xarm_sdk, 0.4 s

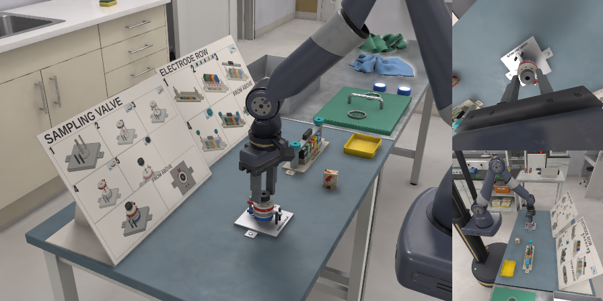R 472 91 77, 0 0 -100, 26 97 0, 37. Base. Camera 73 940 666, 45 -77 -46, -87 -50 -2
arm.set_servo_cartesian([471.6, 91.4, 76.5, -179.8, 0.0, 164.8])
arm.set_gripper_position(286)
base.move(0.0, 0.0, 0.0)

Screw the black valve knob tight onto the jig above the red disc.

arm.set_servo_cartesian([471.5, 91.2, 75.6, -179.7, 0.0, 168.3])
arm.set_gripper_position(124)
base.move(0.0, 0.3, 0.0)
